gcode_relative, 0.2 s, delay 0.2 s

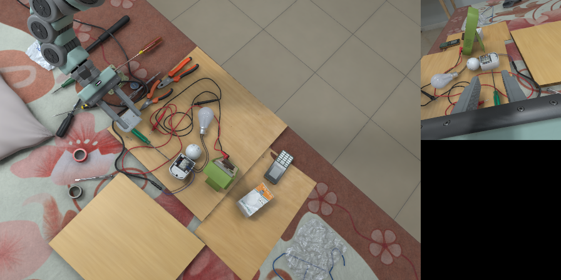R 480 -69 152, -19 84 -50, 98 22 0, 41. Base. Camera 601 297 1013, -29 -19 -94, -77 62 11

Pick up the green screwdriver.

G91 G1 X0.4 Y0.7 Z-18.3
